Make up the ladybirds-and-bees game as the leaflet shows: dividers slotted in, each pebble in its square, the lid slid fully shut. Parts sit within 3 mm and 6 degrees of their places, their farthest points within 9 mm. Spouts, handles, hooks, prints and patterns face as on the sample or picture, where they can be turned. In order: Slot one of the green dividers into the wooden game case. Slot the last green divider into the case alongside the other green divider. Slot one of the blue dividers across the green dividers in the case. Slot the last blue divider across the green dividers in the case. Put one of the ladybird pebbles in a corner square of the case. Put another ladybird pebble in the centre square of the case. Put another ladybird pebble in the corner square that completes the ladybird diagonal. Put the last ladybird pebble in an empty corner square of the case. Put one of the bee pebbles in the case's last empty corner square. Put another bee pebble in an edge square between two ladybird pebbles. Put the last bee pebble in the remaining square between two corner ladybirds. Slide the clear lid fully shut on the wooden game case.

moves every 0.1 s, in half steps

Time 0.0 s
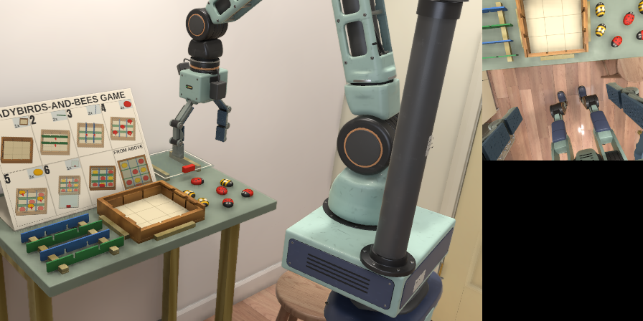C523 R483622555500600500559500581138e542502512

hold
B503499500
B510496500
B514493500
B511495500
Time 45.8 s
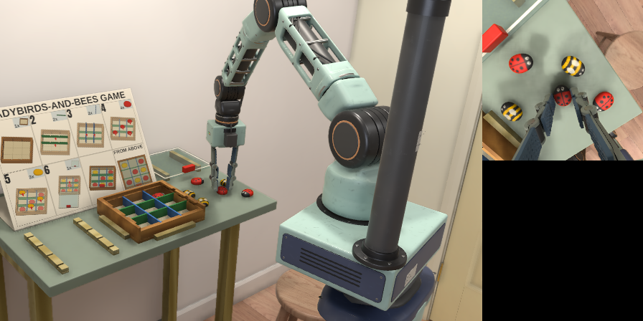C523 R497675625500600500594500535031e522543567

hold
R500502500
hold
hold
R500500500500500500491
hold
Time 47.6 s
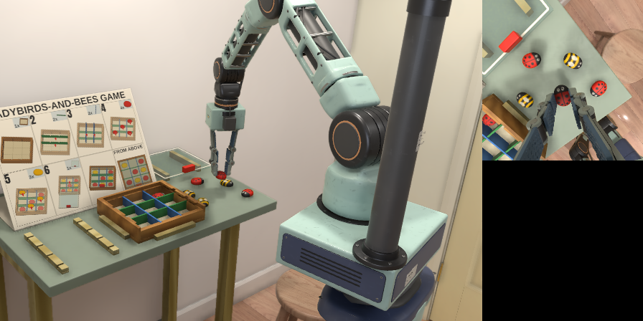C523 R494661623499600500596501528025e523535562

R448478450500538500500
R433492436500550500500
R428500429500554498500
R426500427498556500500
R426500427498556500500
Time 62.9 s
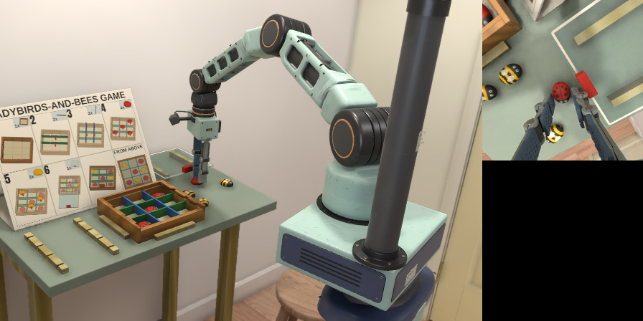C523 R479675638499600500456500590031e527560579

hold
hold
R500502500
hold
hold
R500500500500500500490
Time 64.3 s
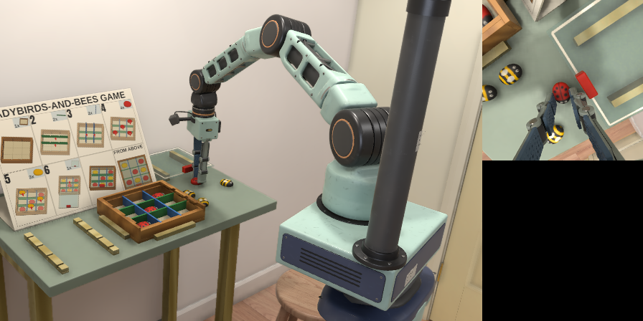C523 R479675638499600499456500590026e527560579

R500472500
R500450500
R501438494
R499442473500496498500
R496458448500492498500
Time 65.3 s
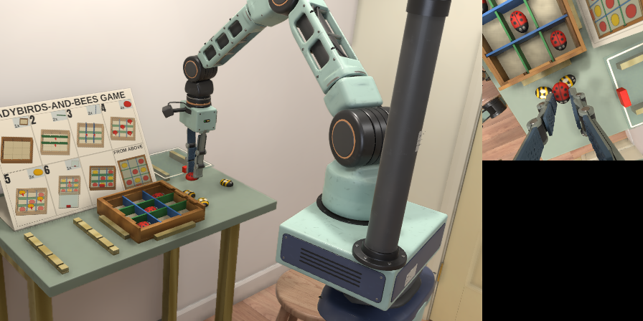C523 R477659610499600501443499582025e529534565

R489500396498484500500
R490502402498484500500
R492508413498486500500
R495524440498490500500
R498538467498494500500
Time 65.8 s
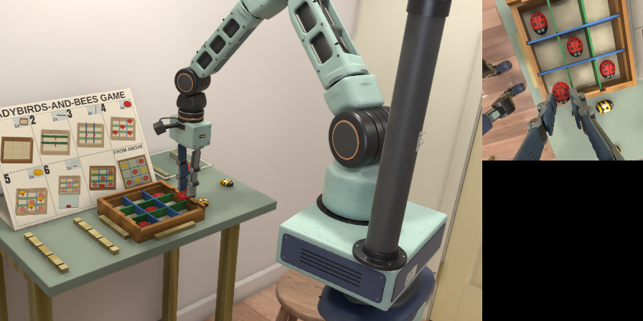C523 R474662585499600500432499573025e526527556

R498538487
R501532496500500500500
R500524500
R500522500
R500518502
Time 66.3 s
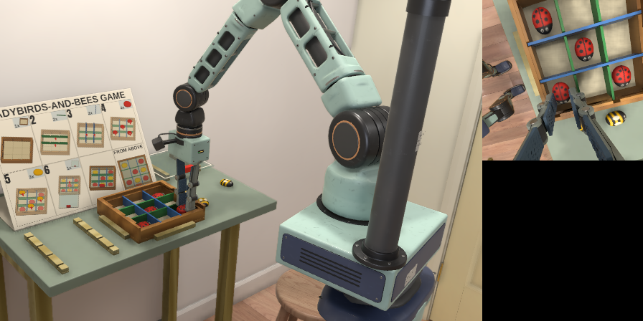C523 R474670584499600500431500573025e523531558

R500516502
R500510500
hold
hold
R500502498500500500510
hold
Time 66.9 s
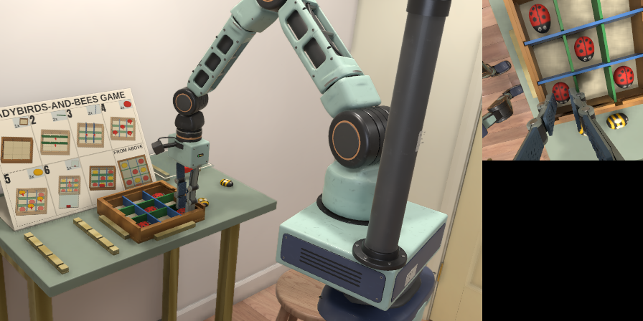C523 R474672584499600500431500573026e522532559

R500494498
R500482498
R500466500
R502452502500504500500
R504454509500520500500
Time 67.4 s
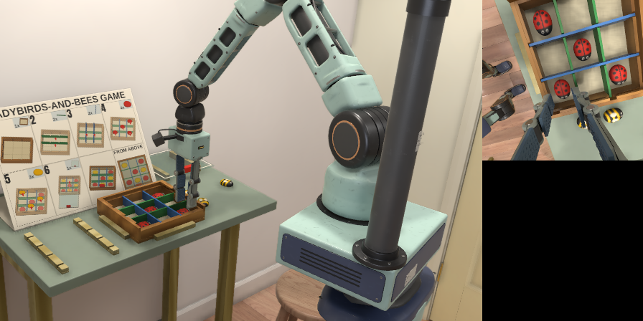C523 R474666584499600500432499573035e525528557

R507470516500544500500
R510486524500562500500
R511496527500570500500
R513500527500572500500
R511500527500572500500
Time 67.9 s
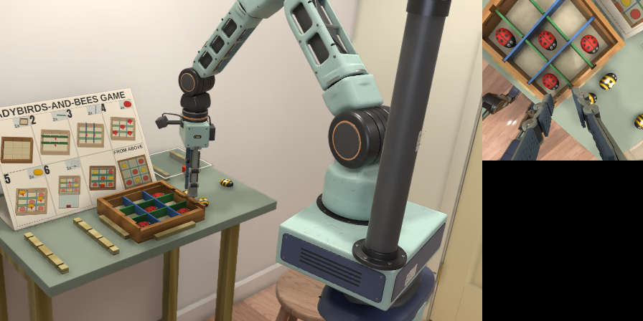C523 R477661590499600500482500598035e524526554

R511500527498572500500
R512500525498570500500
R511500527500572500500
R511500527500572500500
R512500525500570500500
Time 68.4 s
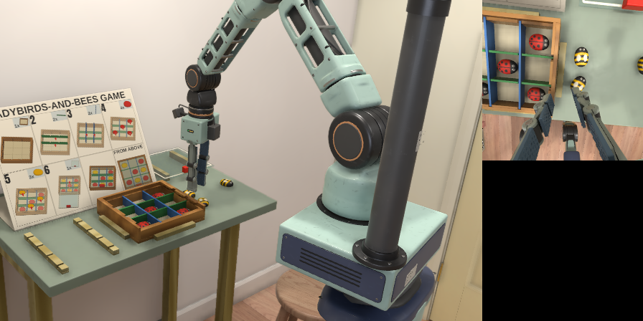C523 R480661597499600499549501587035e521527553

R513500527500570498500
R511500527500572498500
R511502527500572500500
R510512522502560500500
R507530516500542500500
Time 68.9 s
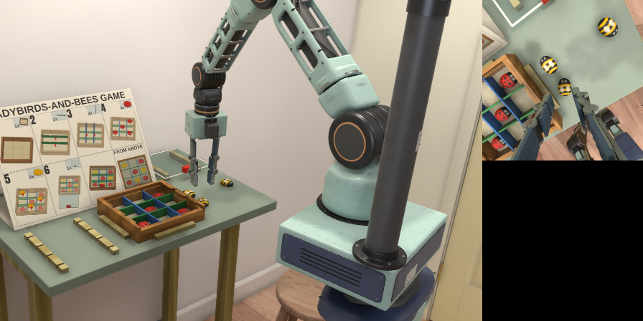C523 R484662604500600500592500539035e517530552

R504536509500524500500
R501528504
R500516500
R498508498
hold
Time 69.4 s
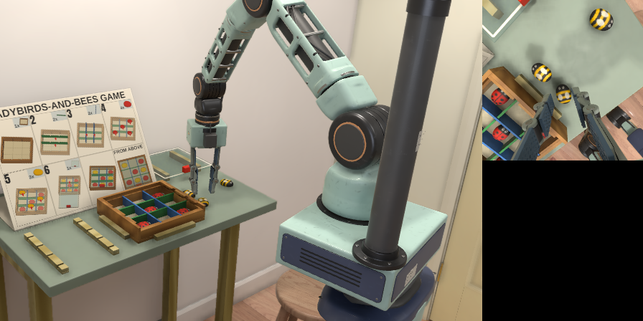C523 R484669606500600500596500529035e515534555

hold
hold
R500512500
R500526500500498500500
R500530500500496500500
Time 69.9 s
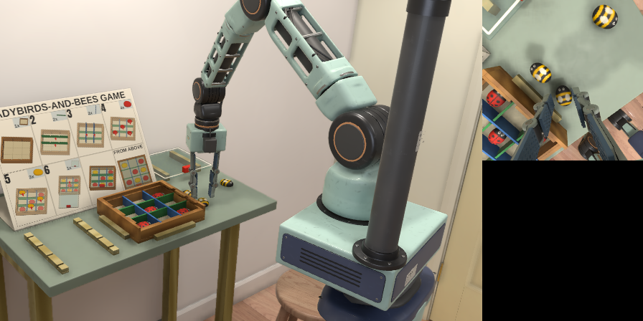C523 R484672605500600500596500529035e514536556

R502524500
R502514500
R500504502
hold
R500500500500500500487
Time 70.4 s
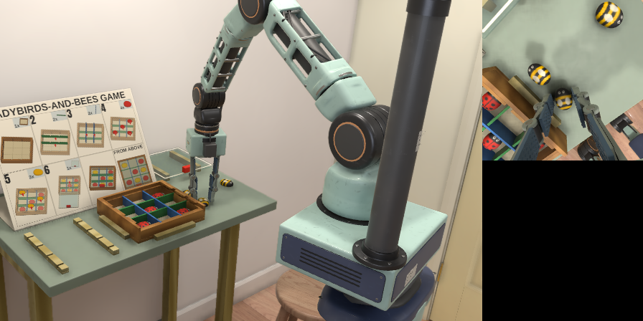C523 R484675605500600500595500531035e513538557

hold
hold
hold
hold
R500500500500500500494
hold
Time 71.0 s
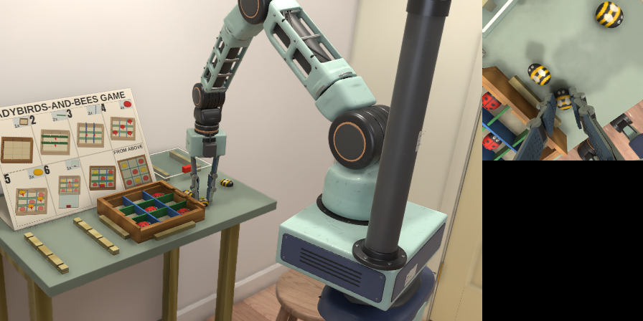C523 R484675605500600500595500531026e513538557

hold
R500488500
R502474500
R502452500
R498440498500502500500
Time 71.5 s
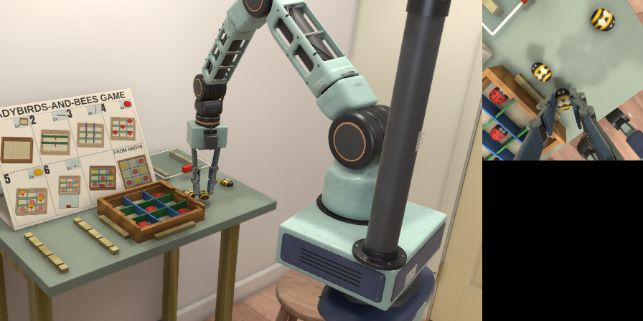C523 R484668605499600500595501530026e515534555

R483442493500510500500
R466454485500520500500
R442474475500534500500
R421492465500548500500
R410502461498556498500
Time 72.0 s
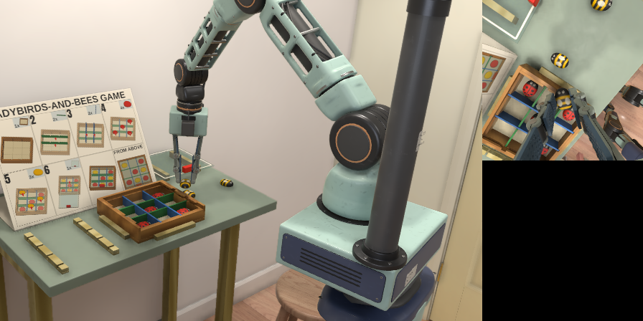C523 R472659600499600500600501505026e510531546

R406500460500558500500
R408500458502558500500
R406500458502558502500
R408500460500558502500
R415500464500556502500
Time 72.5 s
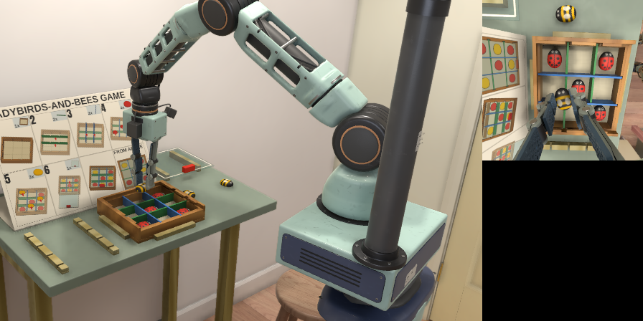C523 R444659588500600500585500447026e495539535

R425504466500548500500
R438514470500538500500
R462528485500524502500
R485540495500512502500
R496536499
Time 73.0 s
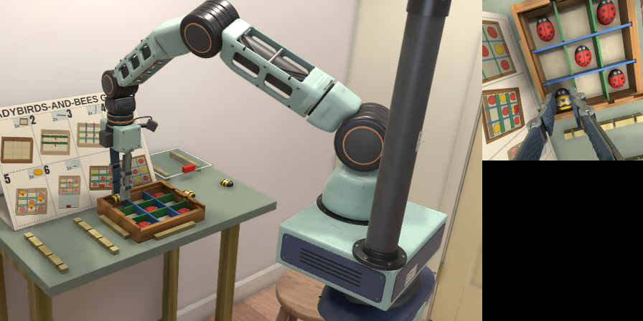C523 R433666582500600500568500427026e487549531

R498528500
R500522500
R500520502
R500518500
R500516500
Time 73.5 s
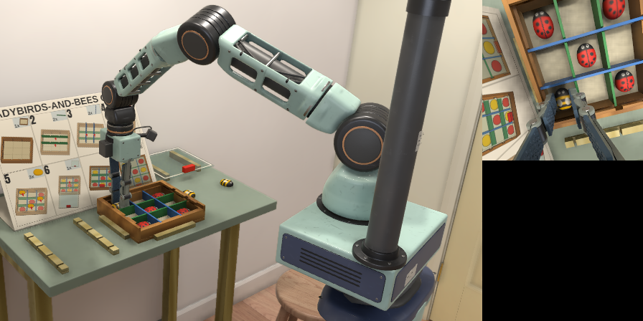C523 R433672582500600500568500427026e486553532

hold
R500502500
hold
hold
R500502500500500500510
hold
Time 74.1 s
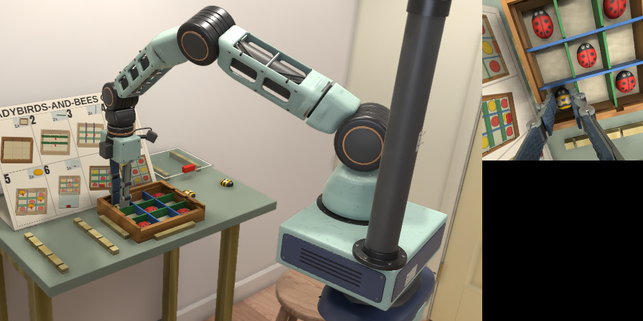C523 R433673582499600500568500427028e485553532

R500496500
R500482500
R502464500500498500506
R504450503
R514454511500484500500
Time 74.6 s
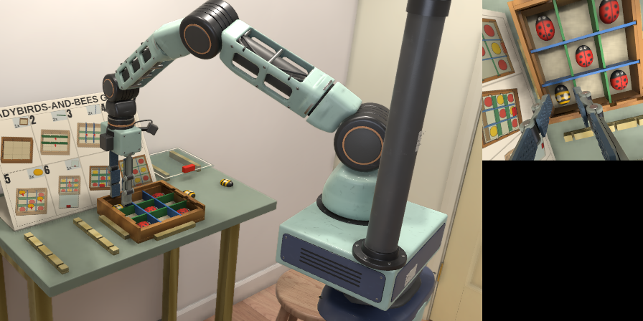C523 R433666583499600500569501428042e487549531

R532470524500462500500
R548486538500444500500
R559494546500434500500
R562500548498430498500
R562500548500428498500
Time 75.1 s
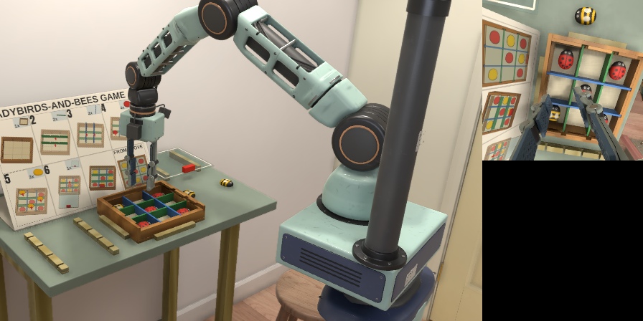C523 R444661592499600500594501466042e496542540

R560500548500428500500
R560500548500428500500
R562502548500428500500
R562500546500428500500
R561500546500430500500
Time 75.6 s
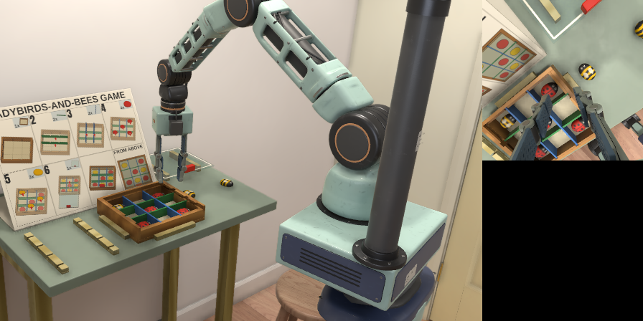C523 R461662605499600500594501534042e508538552

R557502545500432500500
R546512535500444498500
R530528522500464498500
R514536511500482500500
R507530505
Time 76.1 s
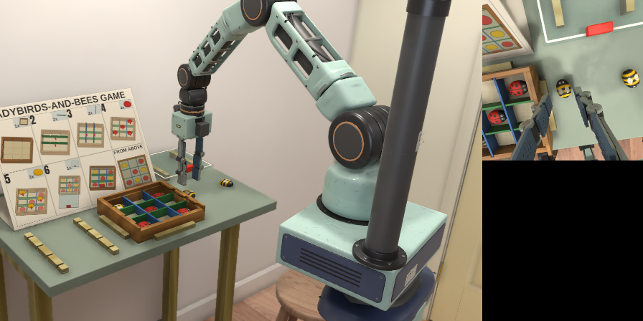C523 R474667614499600500566501575042e515540561

R502518502500498500500
hold
hold
hold
R498512500500500500490
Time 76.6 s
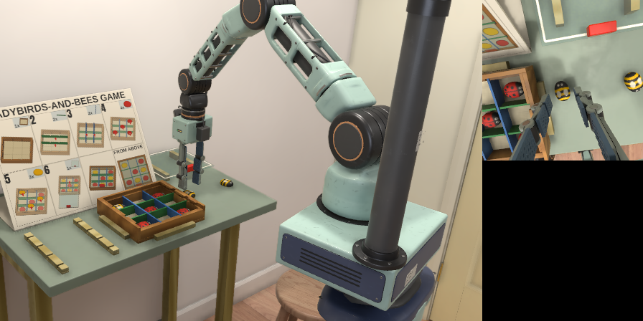C523 R474669615499600500565501576042e515542562

R498526500
R500530500500498500500
R500524500
R500512500
hold
